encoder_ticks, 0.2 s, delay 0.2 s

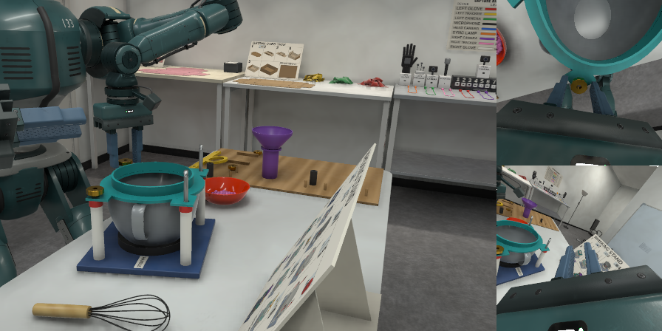R joints 69 57 -68 75 -13 61 -134, 568 -218 307, 24 97 -1, 69 -16 71, 20. L joints 109 24 -110 124 -83 71 -93, 319 52 151, 1 0 -100, -17 -99 0, 41. Torso joints 345. Base. Camera 1096 -540 439, -58 76 -29, 79 62 4
2832,2700,1269,2898,1904,2739,522,20,3284,2316,794,3463,1102,2851,990,41,345,0,0,2048

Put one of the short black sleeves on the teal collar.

2832,2700,1269,2899,1904,2739,522,20,3302,2324,814,3465,1130,2867,982,41,345,0,0,2048
